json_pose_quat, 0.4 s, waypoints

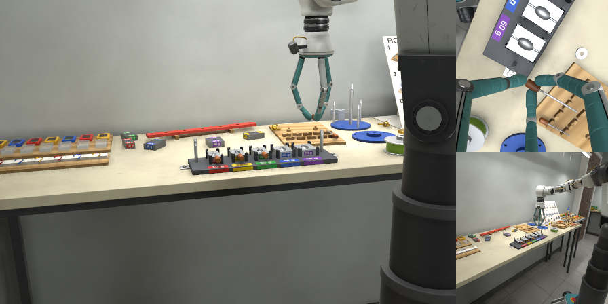R 397 -359 97, 0 0 -100, 76 -65 0, 13, tips 0 -15 200, 10 5 201, -11 5 201. Base. Camera -183 697 342, 61 -75 -27, -78 -62 -3
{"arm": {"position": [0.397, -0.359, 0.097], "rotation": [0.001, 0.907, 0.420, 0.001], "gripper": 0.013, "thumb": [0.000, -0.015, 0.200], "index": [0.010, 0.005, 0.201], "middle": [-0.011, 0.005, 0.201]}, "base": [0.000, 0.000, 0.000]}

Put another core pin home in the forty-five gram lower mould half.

{"arm": {"position": [0.368, -0.232, 0.070], "rotation": [0.001, 0.910, 0.415, 0.001], "gripper": 0.000, "index": [0.000, 0.005, 0.198], "middle": [-0.002, 0.003, 0.198]}}
